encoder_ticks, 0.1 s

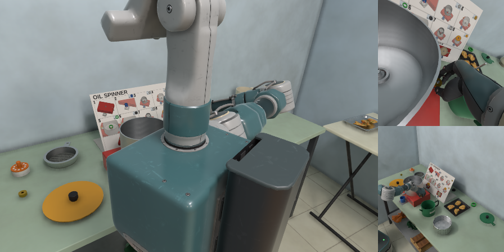R joints 61 95 -84 107 50 -41 75, 457 -489 886, 10 14 -99, 80 -60 0, 15, tips 15 32 123, 25 65 126, 5 58 123, -10 43 56, -22 41 51. Torso joints 698. Base. Camera -165 294 1488, 51 -73 -46, -80 -60 6
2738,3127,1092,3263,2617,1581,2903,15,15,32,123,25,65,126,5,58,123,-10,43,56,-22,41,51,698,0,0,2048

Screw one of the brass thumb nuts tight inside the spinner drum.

2739,3124,1093,3264,2617,1577,2907,0,28,64,107,20,40,115,5,49,118,-10,42,56,-21,41,51,698,0,0,2048
